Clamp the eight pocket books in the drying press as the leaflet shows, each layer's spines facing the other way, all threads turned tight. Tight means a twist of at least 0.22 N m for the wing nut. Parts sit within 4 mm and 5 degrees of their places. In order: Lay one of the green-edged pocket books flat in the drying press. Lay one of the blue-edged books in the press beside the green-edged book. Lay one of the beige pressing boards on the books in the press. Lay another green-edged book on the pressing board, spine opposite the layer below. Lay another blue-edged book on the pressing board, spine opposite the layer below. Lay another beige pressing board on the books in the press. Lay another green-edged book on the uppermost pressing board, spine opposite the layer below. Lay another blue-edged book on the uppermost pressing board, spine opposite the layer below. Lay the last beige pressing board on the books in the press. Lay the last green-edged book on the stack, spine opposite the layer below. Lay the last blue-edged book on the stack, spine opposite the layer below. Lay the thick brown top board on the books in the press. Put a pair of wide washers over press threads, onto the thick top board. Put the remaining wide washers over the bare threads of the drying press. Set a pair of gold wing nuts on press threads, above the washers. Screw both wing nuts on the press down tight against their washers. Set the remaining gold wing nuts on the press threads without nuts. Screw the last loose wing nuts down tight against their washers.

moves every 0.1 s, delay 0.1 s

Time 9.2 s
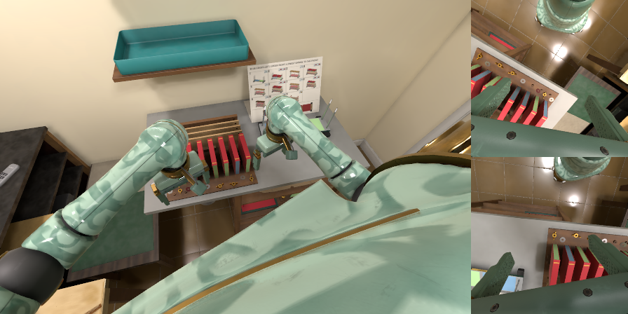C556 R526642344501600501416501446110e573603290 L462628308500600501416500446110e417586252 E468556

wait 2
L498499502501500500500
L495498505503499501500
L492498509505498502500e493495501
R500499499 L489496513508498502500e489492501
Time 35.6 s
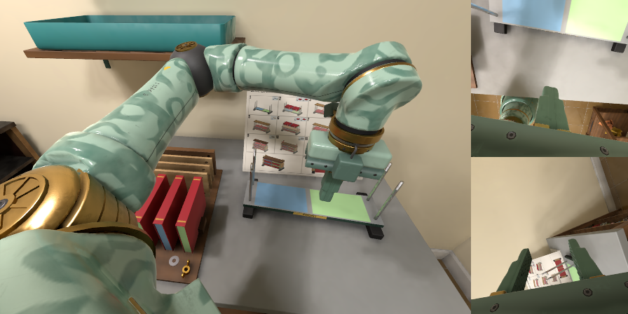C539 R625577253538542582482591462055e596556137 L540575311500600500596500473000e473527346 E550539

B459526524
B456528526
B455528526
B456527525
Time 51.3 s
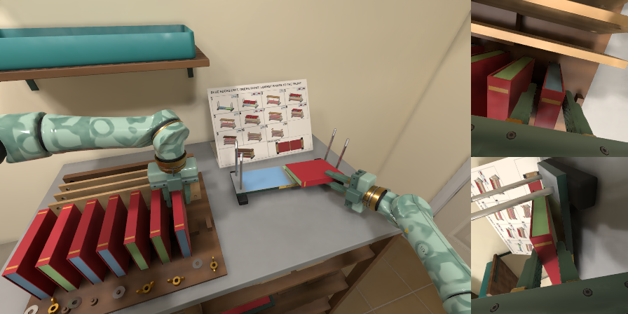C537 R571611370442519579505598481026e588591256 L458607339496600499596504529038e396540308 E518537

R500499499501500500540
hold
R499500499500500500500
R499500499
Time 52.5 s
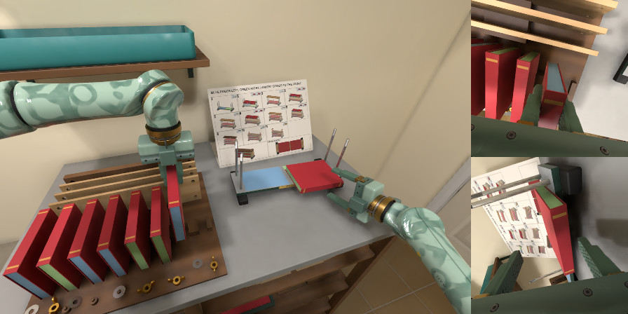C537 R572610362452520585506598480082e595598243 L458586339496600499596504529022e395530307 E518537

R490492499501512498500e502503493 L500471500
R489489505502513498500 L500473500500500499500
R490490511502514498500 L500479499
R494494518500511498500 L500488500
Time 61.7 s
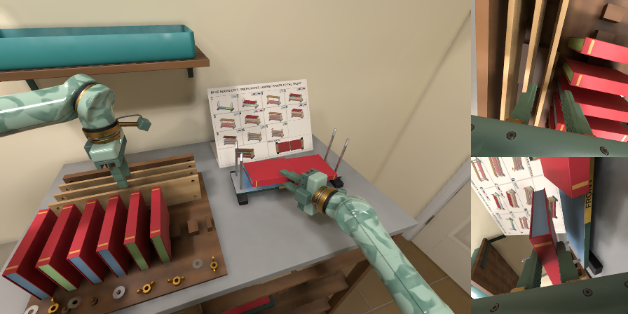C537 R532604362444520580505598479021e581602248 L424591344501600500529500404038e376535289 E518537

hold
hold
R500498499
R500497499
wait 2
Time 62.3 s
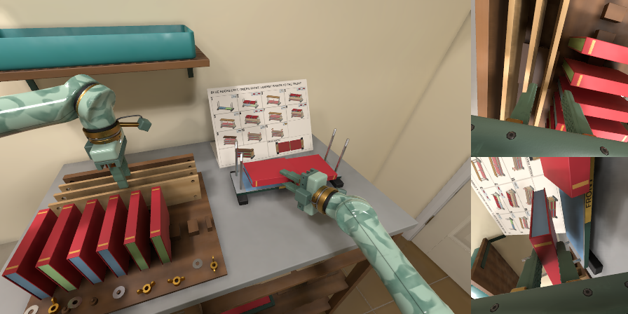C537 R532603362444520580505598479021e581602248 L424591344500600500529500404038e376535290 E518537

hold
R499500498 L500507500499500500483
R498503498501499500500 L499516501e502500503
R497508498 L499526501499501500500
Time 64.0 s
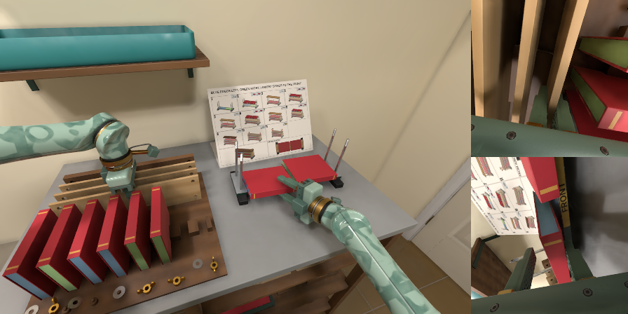C538 R531612361443519580504598480057e579604246 L424612345500600498529498404008e378540292 E518537

hold
hold
R500500499
Re509496502
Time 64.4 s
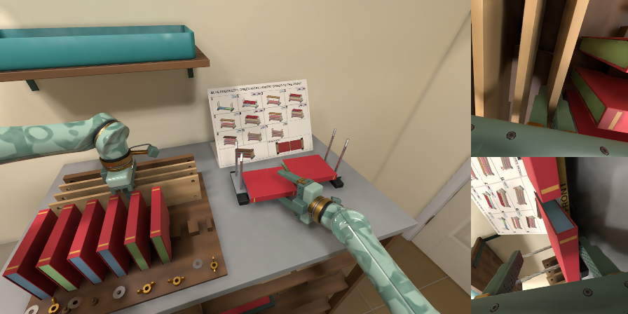C538 R531612361443518580504598481081e579604246 L424612346500600499529499404008e378540292 E518537

Re517490505
Re519487506
Re517486506
R501499495 L501494497
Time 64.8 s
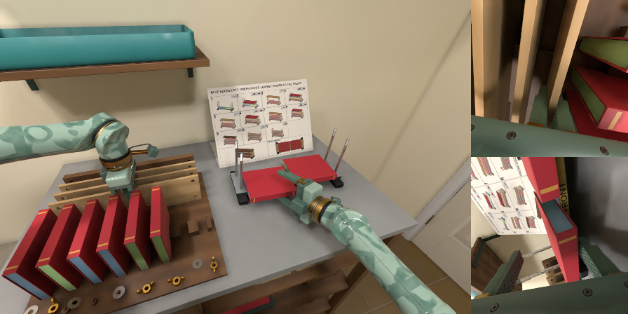C538 R531612361443518580504598481081e586599249 L424612345500600499529499404008e378540292 E518537

R502499489 L501485497
R502499482500502499500 L502469497
R501497476500505499500e506512478 L502453497
R494491480501510498500 L502448497
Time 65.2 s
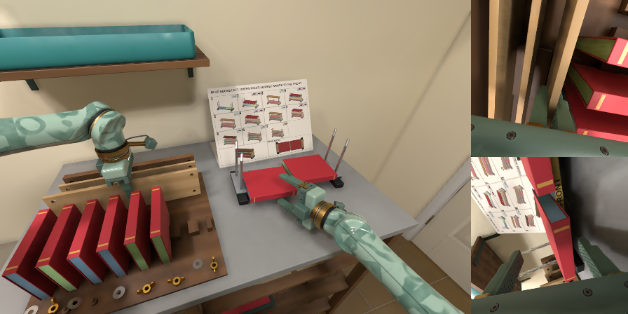C537 R532611354446519582505598481081e590601243 L424600345500600498529498404008e377537291 E518537

R490488491501517497500 L501450499
R492488501500522496500e452526485 L500456500e502484499
R493490509500522497500e416520490 L500467500
R493491515501517498500 L502477500
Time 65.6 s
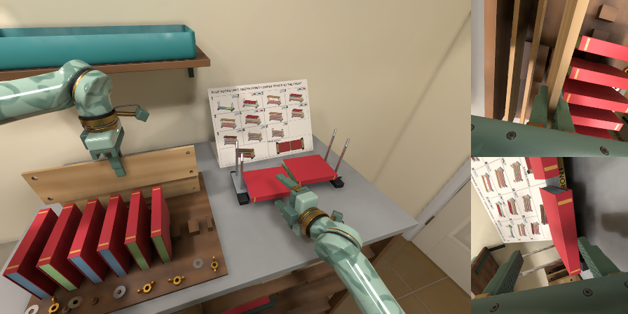C537 R529607353467520592506598481081e575611236 L424583345500600498529498404008e377532290 E518537

R492499518499510498500 L499489500
R493498520500504499500 L500496500500500499500
R496499517
R498500509
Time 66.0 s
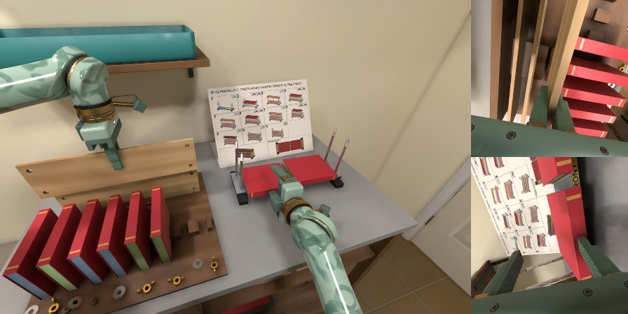C538 R525606361478520595504598480081e550613240 L424580345501600497529497404008e377530290 E518537

R498499503
hold
hold
hold
hold
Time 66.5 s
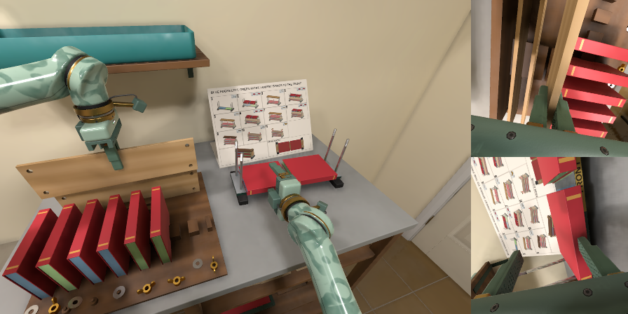C537 R525606362478520595504598480081e549612241 L424579345501600498529497404008e377530290 E518537

hold
R500500500
R500501500
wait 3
R500499502 L506494493497499498500
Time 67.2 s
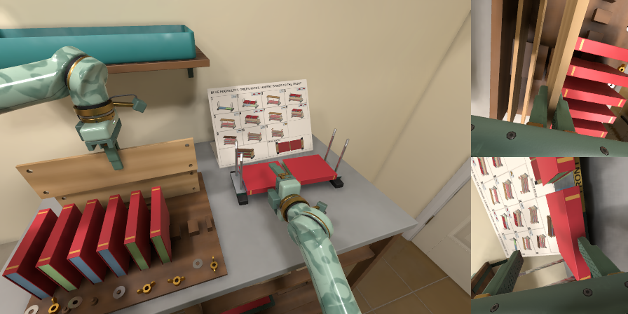C537 R525606362478521595504598480081e550612241 L424579345501600498529497404008e377530290 E518537

R500499503 L514488486494497495500
R500499502 L527480476488494491500
R500499499 L540474467483492487500
R501496493 L550473463479491484500
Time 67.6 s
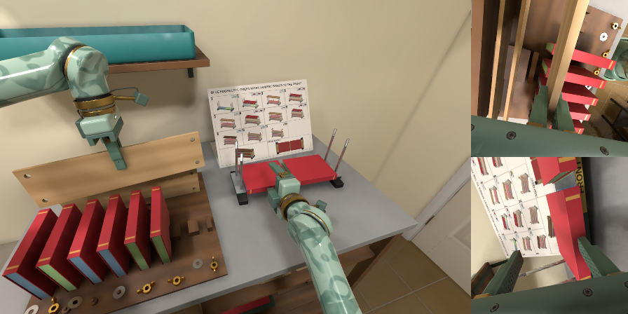C537 R525606363478520595504598480081e550612241 L435572335514597482535478409008e379529292 E518537

R504492486501498500500 L555475464477490483500
R506481479502493501500 L559477469477489482500
R508470473503487502500 L560478473477489482500e512504514
R507461468504481503500e565494495 L561480478477490482500e514506515
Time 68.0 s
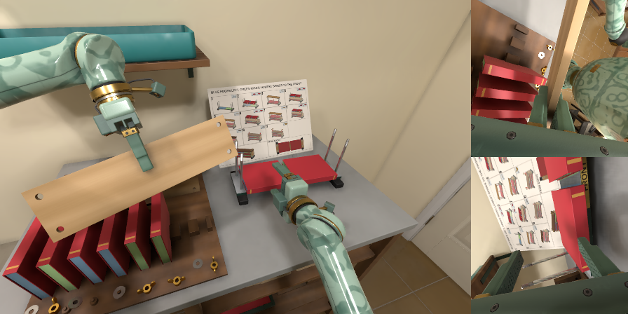C537 R526601357472518594504598482081e555613238 L456564323538583459538446425008e382530296 E518537

R506456466505477504500e575485499 L561481484477489482500e515509516
R506457464505476503500e576476499 L560485491477489482500e517514517
R506456460505477503500e573467496 L560487496476489481500e519517517
R506459456505478503500e565464491 L559492501476489481500
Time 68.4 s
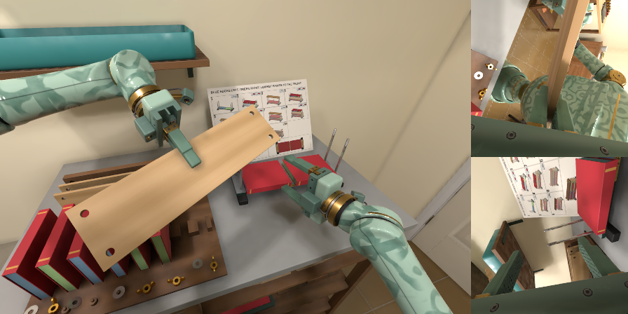C537 R529580339441510580504600491081e590604236 L485556317566548442526413458008e391535305 E518537

R506461455505479503500e555464488 L556496508477488482500
R506463456504480503500e542470487 L553504514479488483500
R504466458504481503500e528479487 L548510518480490485500
R497472468504485503500e514488494 L535511516485492488500
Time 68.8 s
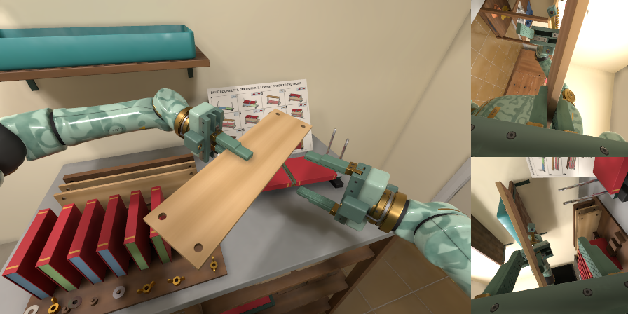C537 R531567323422504563502600497081e606594232 L506556321581515444509401487008e399543311 E518537

R490480482503489502500 L521510511491494492500
R481488497 L509506505495497496500
R477495509 L503502502
R482499510
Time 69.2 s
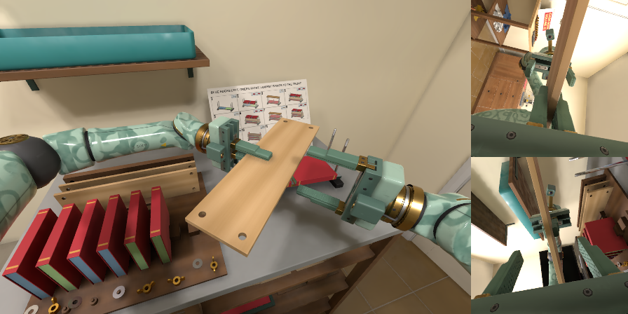C537 R526560318415500553500600500081e609591233 L514560325585500448500400500008e407553314 E518537

R489500506
R495499502
R498499500
hold
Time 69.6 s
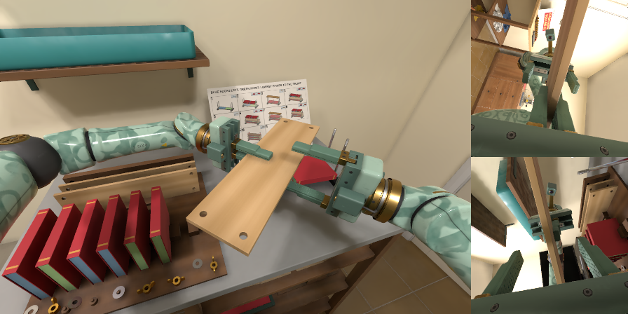C537 R522560321415500553500600500081e605591238 L514560326585500448500400500008e407553314 E518537

hold
R500502499500500500460
R500503500500500500460
R499502500500500500460
R499500499500500500460
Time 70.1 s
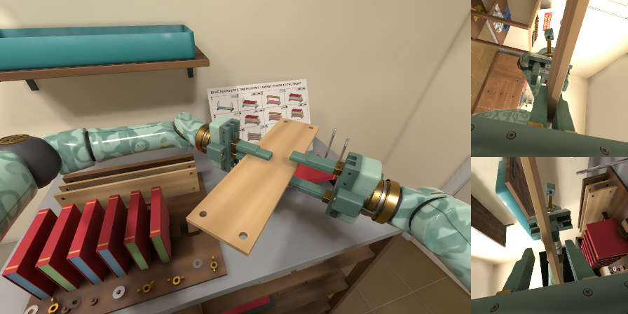C537 R522561321415500553500600500037e605592238 L514560326585500448500400500008e407553314 E518537

R500500499500500500463
hold
hold
L500499499500500500527
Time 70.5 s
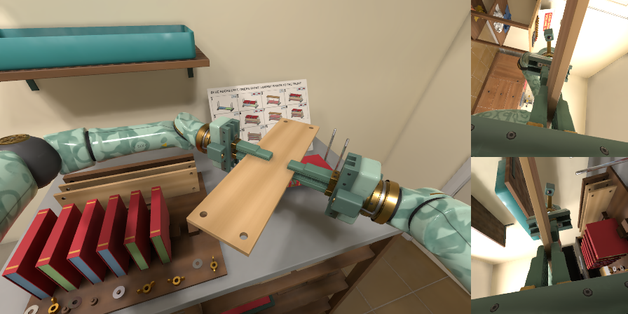C537 R522561321415500552500600500007e605592238 L514560326585500448500400500008e407553314 E518537

hold
hold
hold
L495500502
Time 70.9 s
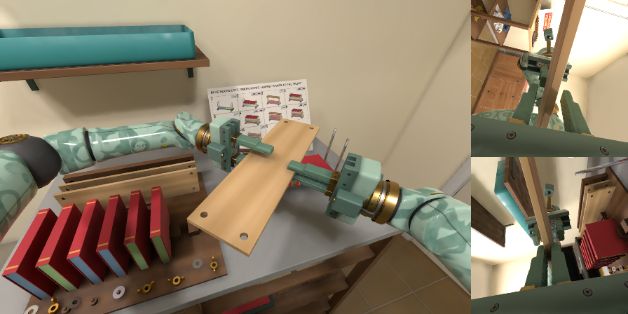C537 R522561321415500553500600500007e605592238 L514560326585500448500400500035e407553314 E518537

L488499506
L479501512500499502500
L471506516501498505500
L471513514502495512500
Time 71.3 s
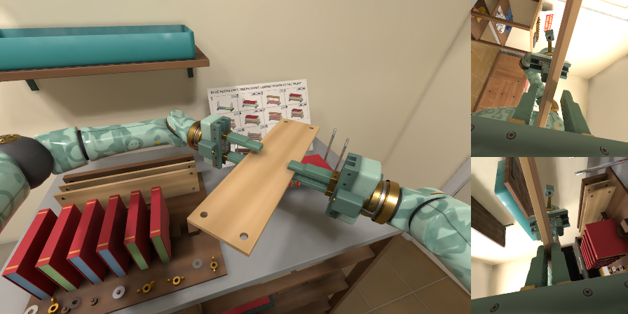C537 R522561321415500553500600500007e605592238 L505561331586504449504400500035e403552312 E518537

L479521508503492520500
R500499501 L484526502503490525500
R501500504501501501500 L485529499503489527500
R503503514500505500500 L481530498504489529500
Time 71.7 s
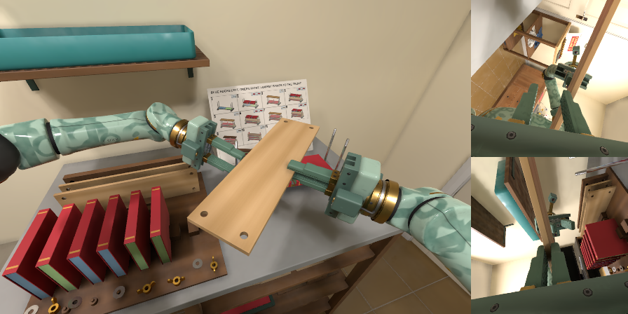C537 R522561321415500553500600500007e605592238 L498570333587530460532405499035e396546309 E518537

R507507529500511500500 L476529498504489530500
R511510542500516501500 L472525497504489529500e489472490
R514514550500519501500 L468523496504489529500
R517515552500520500500 L463519495504489529500
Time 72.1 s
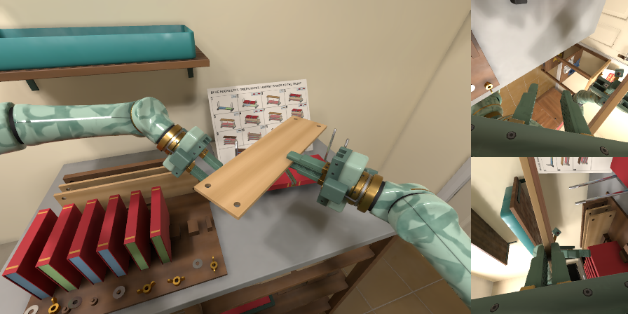C537 R526566338428500570500600500007e598595242 L486583332569570479572431503035e389533303 E518537

R519515552500521500500e464518514 L459516494503488530500
R520515549500522500500e456520513 L456512493503488530500
R521515547500522500500e453518512 L454507490504489530500
R522515543501521501500e451513512 L453502488504490529500e495488492
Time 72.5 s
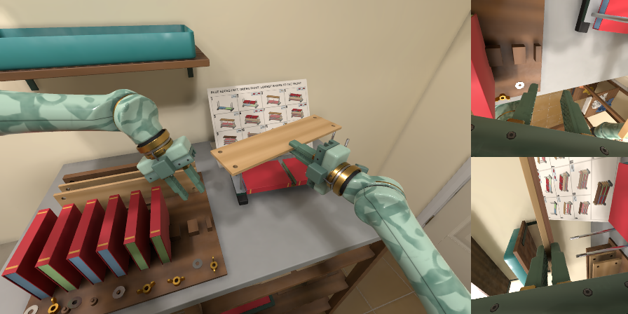C537 R534572357449500586501600500007e587600247 L470589330541591492591461514035e386527299 E518537

R521515539500521501500e451509511 L454498486503490528500e496494494
R517513531500518500500e457505510 L462496487502491524500e498496497
R512509520500512500500e469502507 L473495490501493518500
R507505510500507500500 L485496494500496511500
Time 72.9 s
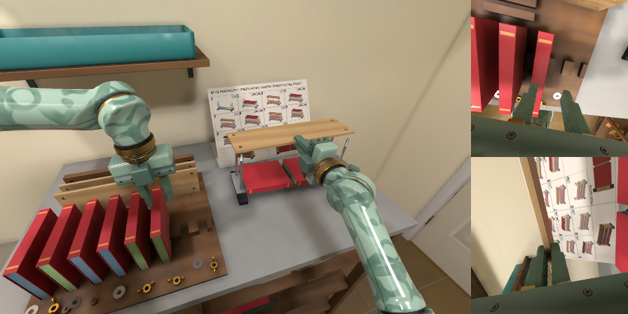C537 R542578373474500597500600500007e568603252 L452588325507600500596494527035e383524295 E518537

R503501503
hold
hold
hold
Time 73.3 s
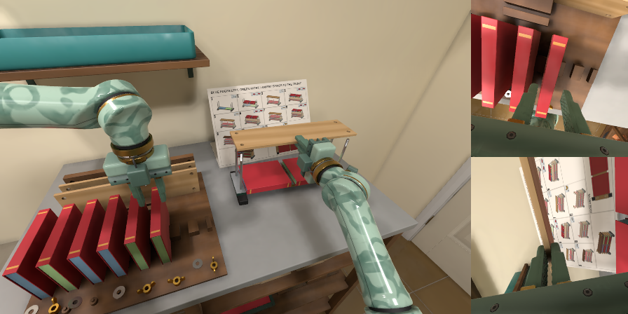C537 R543579375478501598500600500007e562604253 L450588324500600500596500529035e384522295 E518537

hold
R500498499
hold
R500498499
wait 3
R500499498 L500507499
R500501497 L500516500
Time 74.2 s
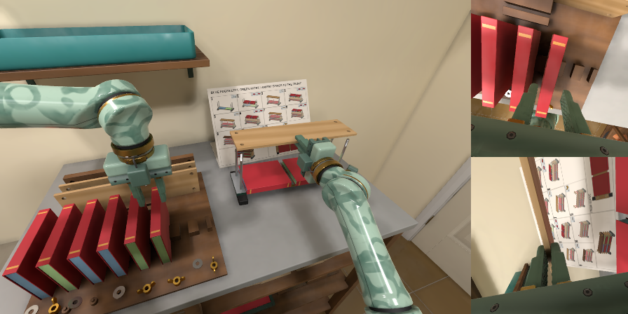C537 R543579375478500598500600500007e562604253 L450588324500600500596500529035e384522296 E518537

R500503496501501500500 L500525500501501500500e500516505
R500504494 L500531501
R499503494 L499530500
R500502496 L499526500
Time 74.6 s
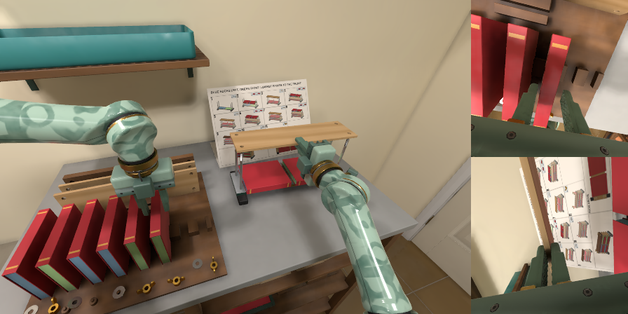C537 R543580373479500598500600500007e562605252 L450598324500600500596500528035e384527298 E518537

L500518499
R500500498 L500511499
hold
R500499499 L500501499
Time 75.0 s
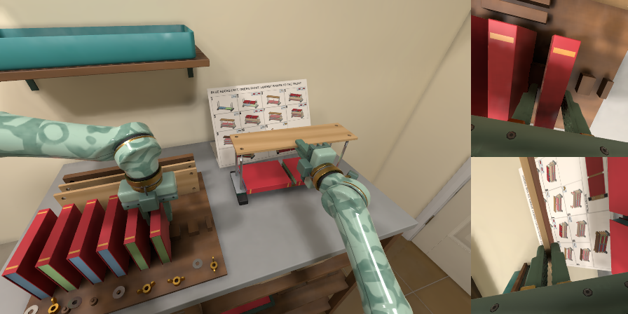C537 R543581372479500598500600500007e562606250 L450607324500600500596500528035e385531299 E518537

hold
hold
R500499500501501499500 L500499500500500500465
R500500500
hold
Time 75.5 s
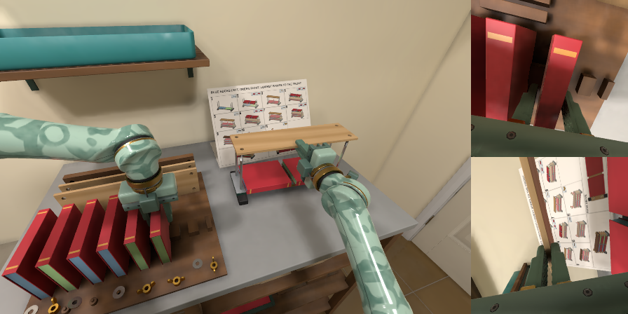C537 R543581372480500598501600501007e561606251 L450607324500600500596500528022e385531299 E518537

R500500499
R500501499
R500503499
R500504499
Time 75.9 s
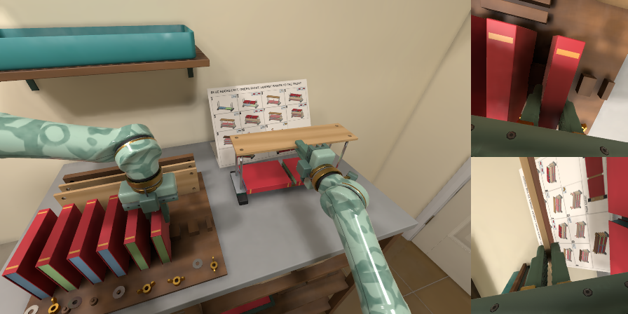C537 R543582372480500598501600500007e561606250 L450607324500600500596500529022e385531299 E518537

R500504499
R500504500
R500505500
R500503499
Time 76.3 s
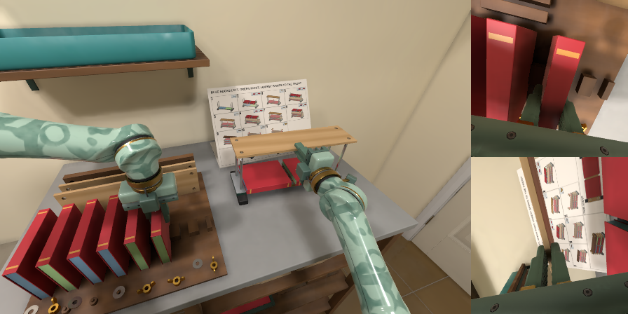C537 R543584372480500598501600500007e562607250 L450607324500600500596500529022e385531299 E518537

hold
hold
hold
R500503500 L501490499
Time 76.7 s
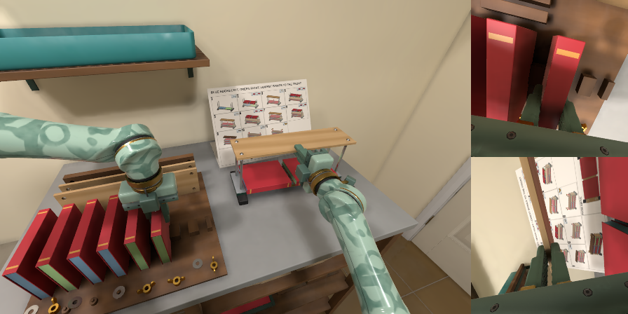C537 R543585372480500598501600500007e562607249 L450607324500600500596500529022e385531299 E518537

R500509500500500500500 L501479499
R500517499499500499500 L501461500
R500523499498500499500 L501447500
R500528499497500499500 L500439500
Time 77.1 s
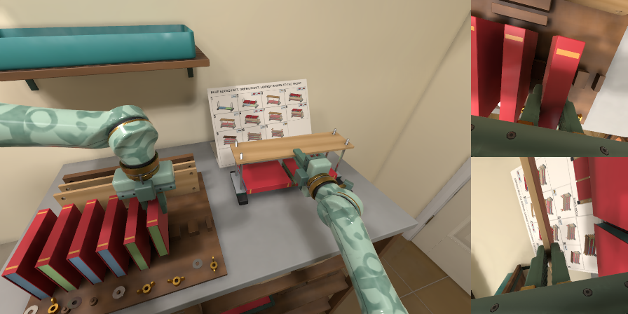C537 R543591372480501598502600499007e562607249 L450595324500600500596500528022e384528298 E518537

R500528499497500500500 L500440500e501475492
R500528500497500500500 L501454499
R500527500497500499500 L501470499
R499520500498500499500 L500486500
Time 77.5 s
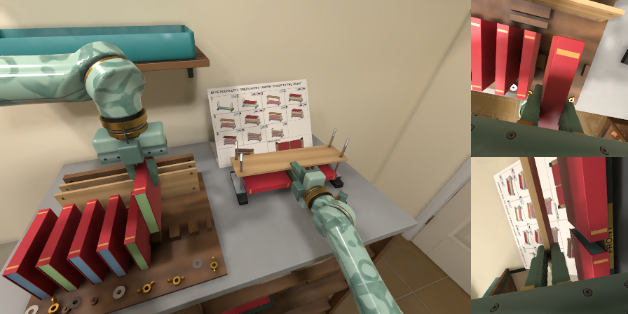C537 R543605372480507598503600494007e564608247 L450573324500600500596500528022e384519294 E518537

R499512500
R500505500499500500500 L500498499
R500501500
hold
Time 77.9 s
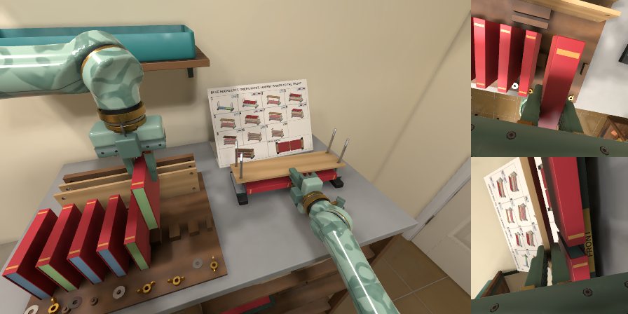C537 R543608372480509598503600491007e564608247 L450572324500600500596500528022e384518294 E518537

hold
hold
R500498500501500500510
R500499500501500500506
hold
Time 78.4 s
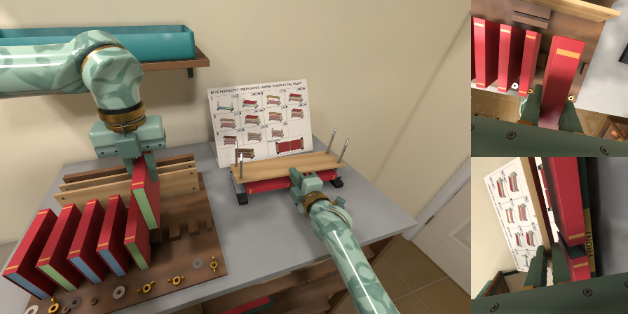C537 R543608372480508598503600492013e564608247 L450572324500600500596500528022e384518294 E518537

hold
R500499499
R500498496
R501498492
R503497486
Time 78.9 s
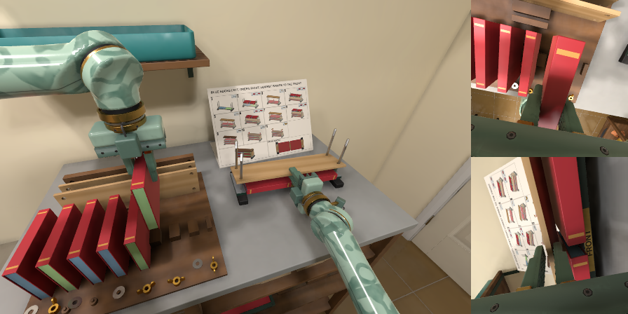C538 R543608371480508598503600492013e564609245 L450572324500600500596500528022e384518294 E518537

R505497481
R505497479e502510481
R504498480e501509481
R503499485e502506486
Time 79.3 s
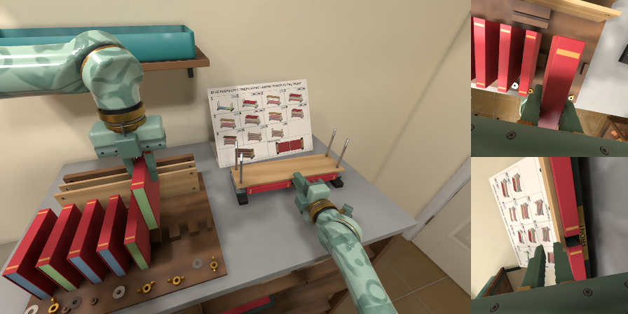C537 R545607364480508598503600492013e565612240 L450572324500600500596500528022e384518294 E518537

R502499490e502503491
Re501502496
hold
hold
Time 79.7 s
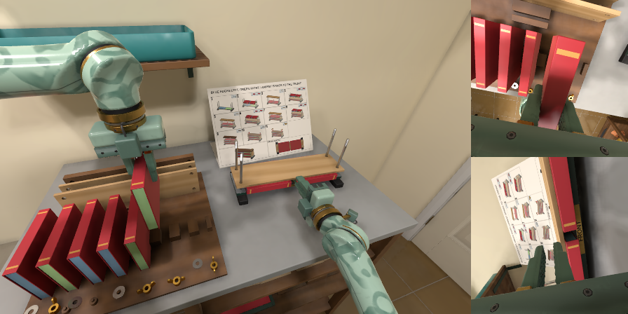C537 R545607360480508598503600492013e565614236 L450572324500600500596500528022e384518294 E518537

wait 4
R501500499
hold
R500500500
hold
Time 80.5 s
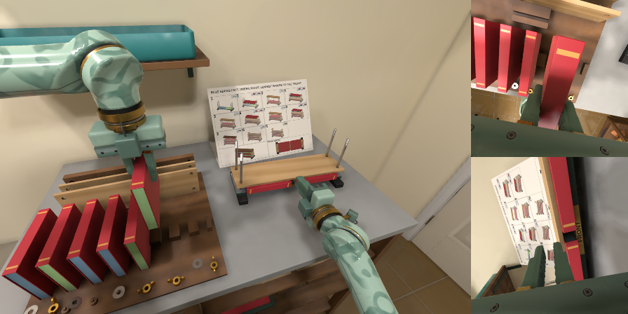C537 R545607360480508598503600492013e566614235 L450572324500600500596500528022e384518294 E518537

hold
R501495495500499500540 L509499501499501496500
R501490489500498500540 L521499502498503491500
R500482483501495501525 L539499503498507484500
